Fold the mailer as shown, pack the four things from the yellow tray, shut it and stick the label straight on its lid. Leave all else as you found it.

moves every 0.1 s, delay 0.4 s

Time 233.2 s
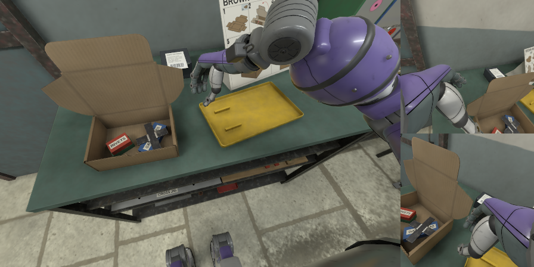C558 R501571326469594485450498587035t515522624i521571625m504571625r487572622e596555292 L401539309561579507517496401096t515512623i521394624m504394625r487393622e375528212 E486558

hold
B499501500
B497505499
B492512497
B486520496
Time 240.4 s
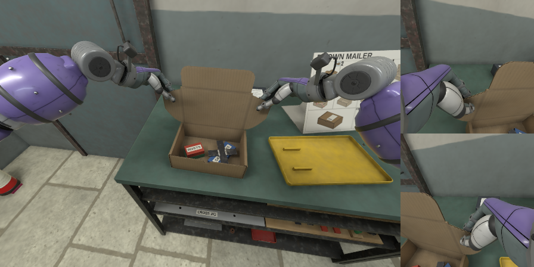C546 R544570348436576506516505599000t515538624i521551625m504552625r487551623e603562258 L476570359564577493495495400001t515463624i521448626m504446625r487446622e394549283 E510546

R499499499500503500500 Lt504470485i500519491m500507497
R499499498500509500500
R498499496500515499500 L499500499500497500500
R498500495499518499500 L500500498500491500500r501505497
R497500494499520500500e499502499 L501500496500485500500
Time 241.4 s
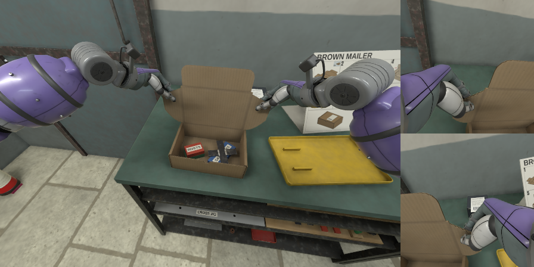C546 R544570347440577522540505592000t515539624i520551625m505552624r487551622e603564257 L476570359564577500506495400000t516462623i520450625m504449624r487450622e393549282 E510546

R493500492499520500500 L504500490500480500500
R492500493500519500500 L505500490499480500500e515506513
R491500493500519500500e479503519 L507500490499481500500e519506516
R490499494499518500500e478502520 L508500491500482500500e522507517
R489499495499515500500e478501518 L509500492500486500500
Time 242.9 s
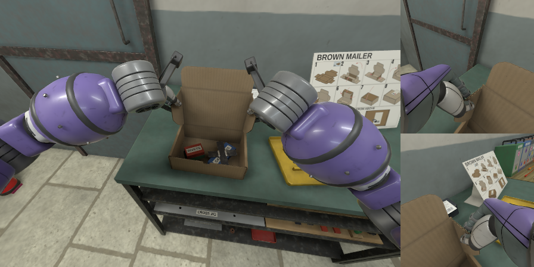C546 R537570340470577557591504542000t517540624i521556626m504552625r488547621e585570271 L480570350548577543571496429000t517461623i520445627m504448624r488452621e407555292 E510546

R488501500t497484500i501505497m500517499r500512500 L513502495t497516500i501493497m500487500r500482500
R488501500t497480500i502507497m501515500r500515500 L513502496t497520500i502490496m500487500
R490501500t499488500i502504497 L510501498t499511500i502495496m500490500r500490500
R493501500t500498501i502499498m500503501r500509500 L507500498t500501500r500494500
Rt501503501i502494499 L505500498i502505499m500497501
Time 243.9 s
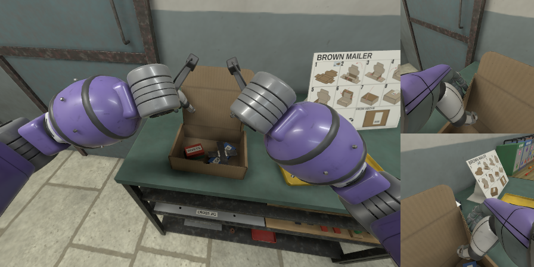C546 R529570339470577557591505542043t515519624i521581624m504573625r488572621e579571274 L487570346548577542570495429042t515480624i521418623m504428625r488428622e413557295 E510546

R529477495500487499500 L471476506500512501500e468474479
R521468491500490498500i499502501 L477467500500510502500i499498501e477475485
R512471497499487496500i499505501 L487471501501514504500i499495501
R505480506499483494500 L497480507501517506500
R501485512499482494500 L503486511501518506500
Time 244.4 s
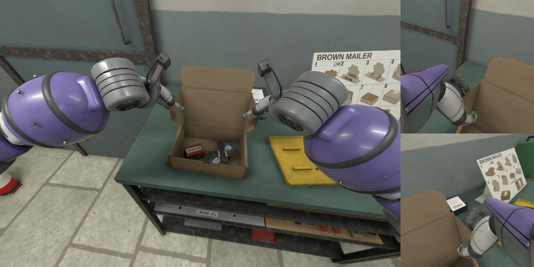C546 R538569339457577547578505562034t515521624i522568624m504573626r488573621e594568264 L479569349556577530552495415034t515479624i522432624m504428626r488427622e398552286 E510546

R501486513500482494500i500501500 L505487512501518506500
R500487512500482494500 L505486511502519505500
R499487511500482494500 L505486510502518505500
R498486511499481495500 L505487510502518506500
R499486512499481495500 L506487511502518506500
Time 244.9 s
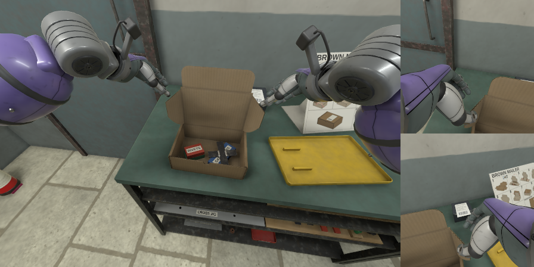C546 R544557339453581535560501580036t515521624i521571625m504573626r488573621e601559262 L473557351556581517529499404036t515479624i521428625m504428626r488427622e392544282 E510546

R499486512500482494500 L505487511502519506500
R499489509500486495500 L504489508501515504500
R499495504500492497500 L502494504501508502500
R500499501
hold
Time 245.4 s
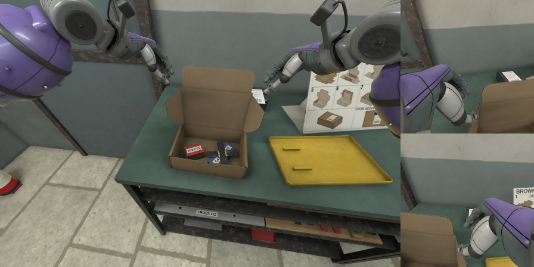C546 R543550344452586518530497595036t515521624i521572625m504573626r488573621e601553266 L476550356551586501497503400036t515479624i521428625m504428626r488427622e396541288 E510546

hold
L500500500
hold
R501501500
hold
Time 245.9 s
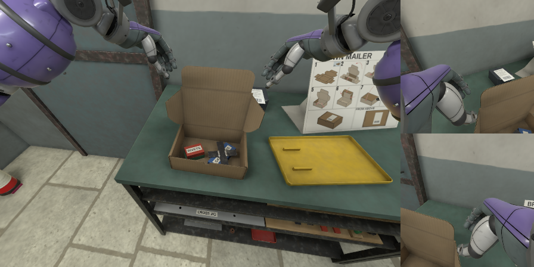C546 R543547346455588512517496598036t515521624i521572625m504573626r488573621e600550269 L477547358547588496482504402036t515479624i521428625m504428626r488427622e399540291 E510546

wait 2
R500500505496500501500 L502500503496500501500
R497500510493499501500 L507500505493499501500
R486502510494499501500e489492514 L517502503495499501500
R475504507t500503500i500498500m500497500r500498500 L526505498t500498500i500502500m500503499r500503500e514498511
R469505505t500505500i500496500m500494500r500495500 L531505495t500496500i500504500m500506499r500505500
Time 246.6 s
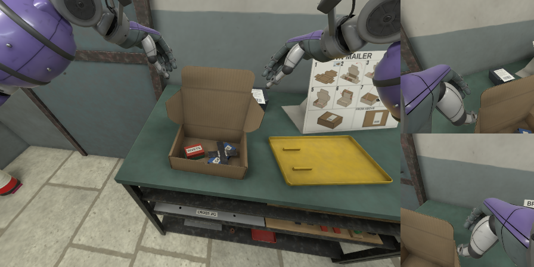C546 R543547346455588512517496598036t515521624i521572625m504573626r488573621e600551268 L477547358547588496483504402036t515479624i521428625m504428626r488427622e399540291 E510546

R470504505t500505500i500496500 L529503495500500500500i500504500m500505500r500505500
R481503504t500505500i500496500m500494500r500495500 L519503498499500500500t500496500i500504500m500504500r500505500
R493501503499500500500t500504500i500496500m500494500r500495500 L508502501499500500500i500504500m500504500r500505500
R500500502t500504500i500496500m500494500 L501500502499500500500t500497500i500504500m500505500r500505500
R500500502499500501500t500504500i500496500m500494500r500495500 L500500501499500500500t500497500i500504500m500504500r500505500
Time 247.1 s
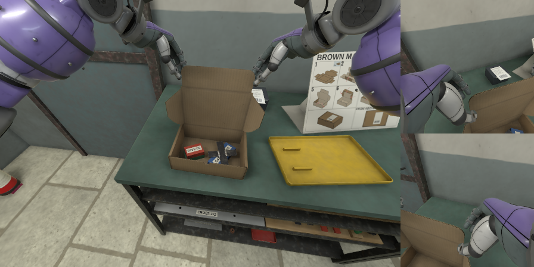C546 R535549350453588505516503599031t515524624i521570625m504570626r488570621e594548275 L486548358546588491484498401032t515477624i521430625m504431625r488430622e406539296 E510546

R501500503499500501500t500504500i500496500m500494500r500496500 L500500502499500500500t500497500i500504500m500505500r500505500
Rt500504500i500496500m500494500r500495500 L500500503498500500500t500497500i500504500m500505500r500505500
R500500501499500500500t500505500i500496500m500494499r500495500 L500500502t500496500i500504500m500505500r500505500
R500500500501500499500t500505500i500496500m500494499r500495500 L500500500501500500500i500504500m500505500r500505500
R500500500508500498500t500505500i500495500m500496500r500495500 L500501500508500499500t500496500i500505500m500505500r500505500
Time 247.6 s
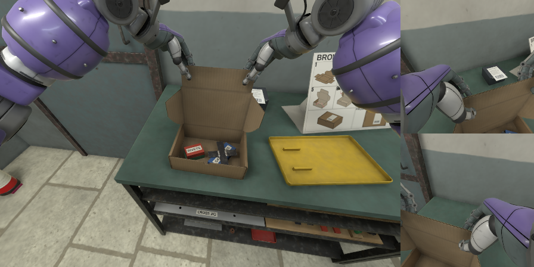C546 R530549351453588504517504599017t515530624i521564625m504560626r488563621e591548278 L491549358546588489484496401020t515473624i521436625m504438625r488438622e410539299 E510546

R500501500515500498500t500501500i500495500r500495500 L500501500515500498500t500496500i500505500m500505500r500505500
R500502498518500497500i500495500m501500500r500496500 L499501498519500497500t500496500i500505500m500504500
R499503496519500497500i500495500m500500499 L499502496519500496500t499496500i500505500
R499504495519500497500t501514496i500495498m500496498r500495500 L499503494519500496500t499496500i500504500
R499505494519500497500t502526489i499489494m500492496 L499504493519500497500t499500500i500501500r500501500
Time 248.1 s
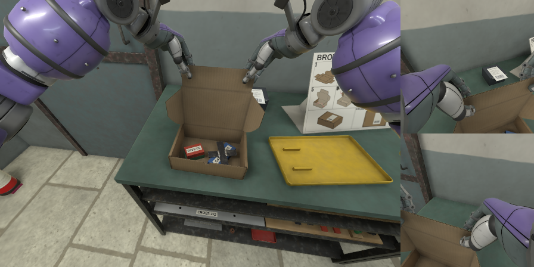C546 R530549352454588507516501599004t515536625i521557625m504552625r488555622e591549277 L491549359546588491483499401008t515468624i521443625m504446625r488446622e410540298 E510546

R499506492519500497500t503534483i499483491m501490495 L499506492519500497500t501489496i499508496m501504498r500504500e483512482
R498507491519500497500t503532484m501490495r501495497 L499508491519500497500t503477490i498516492m501508496
R499509491520501496500t503530485i501482491m501489495r501494497 L498510490519500497500t504470485i498521489m501511494
R499512491519501496500t503529485i503481491m501489494 L498511490518500497500r501506497
R500514492518500496500e505522476 L498513491518501497500t503473486i500521490
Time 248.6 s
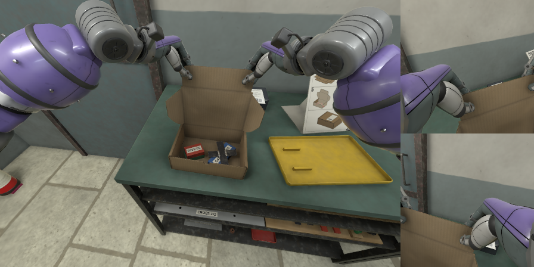C546 R530550351458583536516468593000t516539624i521553625m504551625r487549622e597557269 L491550358551583521485533407001t515463624i521446626m503449626r488449622e401546291 E510546

R500515494516499496500 L499515493517501498500t502473487r501506497
R499517495516499496500 L500517494517501499500t502474487
R499519497516499495500t500528486 L500518496516501500500t503473486i499520491m503509495
R499521497516499494500t503530484i499482491m503490495 L500520497517502500500
R500520498515498493500 L500520498517502501500
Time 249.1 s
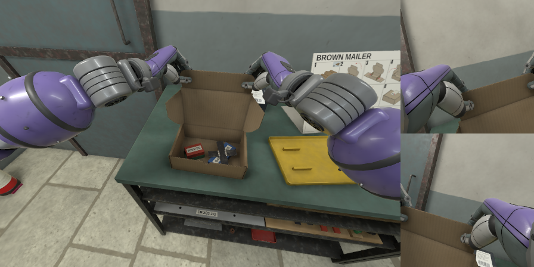C546 R529551347463568563512436576000t517541623i520554625m501550625r487549622e600568259 L490551354556568547486563424000t517459623i521447625m502450625r487452622e394554281 E510546

R500519499514498493500 L500519498516502501500e508533479
R500518499514499493500i502485493 L501518498516501502500
R501518500514500493500 L501518499515501502500
R500518501514500493500 L501518500515500502500t504470485i500517492m499511495
R500518502514500492500i497487494 L502518502515500502500
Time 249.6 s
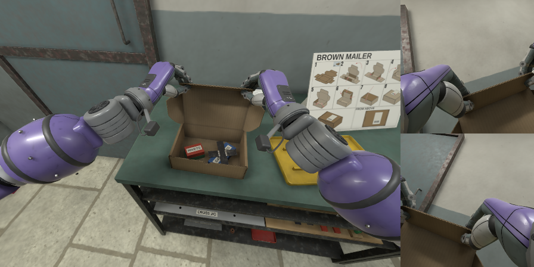C546 R529554344466552579504417556000t516541623i519553624m501552625r487551623e599579247 L490554351558552563485583446000t516460623i520448625m506449625r487450623e394568271 E510546

R499519503513500492500 L502518503515499503500
R499519504513501493500 L502519504515499503500
R500520505513501493500e415538479 L502521505515498503500
R500522506511502492500e408527486 L502522506514497503500
R500521506509503493500t502524489i499488495m503490495r501495498e427513494 L502521506511497503500t503477490i499513494m499510495r501505498
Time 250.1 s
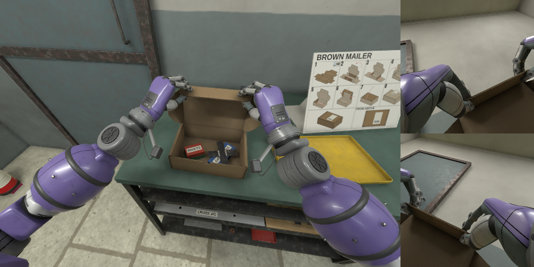C546 R529559343471530591488405528000t517539624i523552624m501552625r487550622e589592236 L489559349558530576480595477000t516461623i520449625m506449625r487450623e405588259 E510546

R500511503499501499500t501508497i499495498m501496498r500498499e489502496 L501512503500499501500t501492497i500505498m499504498r500502499
R499500498489499505500t500499500i500499500m500499500r500500499e558491498 L500501499488501500500t500501500i500501500m500501500r500500499
R498493496484498508500t500499500i500500499m500501500r500501500 L500494496481501499500t500502500i501500500m501500500r501500499
R499490494483498509500t500499500i500502500m500502500r500502500e606456519 L501489495481501498500t500502500m501499500r500499499
R500489494483499509500t501499499i500503500m500503500r500502500e589448525 L501487495482501496500t500502500i500498500m501498500r500498500
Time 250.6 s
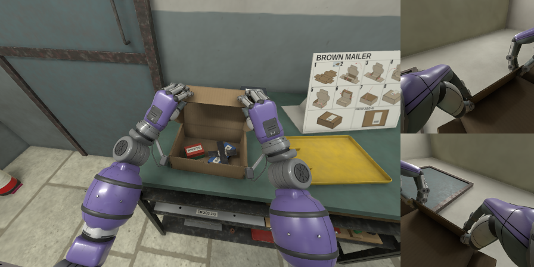C546 R529563344476509597475403503000t516541624i522555625m501553626r487551623e551607229 L490563350555509583476597506000t516461623i520447626m505447626r487450623e439606247 E510546

R502489495483500509500t501495500i500506501m499507500r501507499 L499488496482501496500t500505500i500493500m501492500r500493500
R501488497483500508500t500490500i500513500m501512500r501512500 L497488497481500497500t500510500i500487499m500488499r500484500
R502487498484500508500t499485501i500518500m502513500r501515499 L496487499482499498500t499515500i500480498m499485499r500481499
R508488497484501506500t499483501i500520500m501513500r500515500 L491488500482499500500t499517501i500481500m498484500r501481499
R514489494483501505500t499488500i500511500m502513500r500515499 L485489500482499501500i500489500m499487500r501487499
